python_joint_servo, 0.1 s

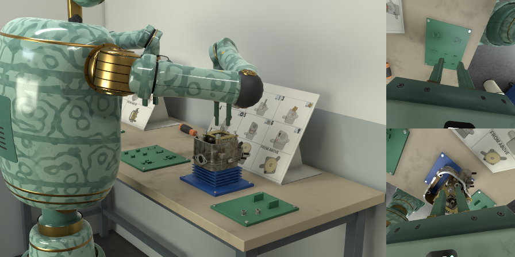R joints 86 30 -74 100 -143 126 152, 485 -121 188, 0 0 -100, 78 -63 0, 22. L joints 94 41 -80 123 133 -122 34, 394 149 212, 0 1 -100, -100 0 0, 30. Torso joints 315. Base. Camera -551 -1404 606, 57 78 -26, 81 -58 1
right.servo_j([1.505, 0.521, -1.295, 1.743, -2.498, 2.205, 2.651])
right.gripper.move(0.022)
left.servo_j([1.635, 0.717, -1.392, 2.145, 2.329, -2.132, 0.587])
left.gripper.move(0.030)
torso.move(0.315)
base.move(0.000, 0.000, 0.000)

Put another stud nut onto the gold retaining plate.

right.servo_j([1.547, 0.577, -1.310, 1.793, -2.444, 2.201, 2.502])
left.servo_j([1.636, 0.715, -1.393, 2.145, 2.329, -2.132, 0.589])
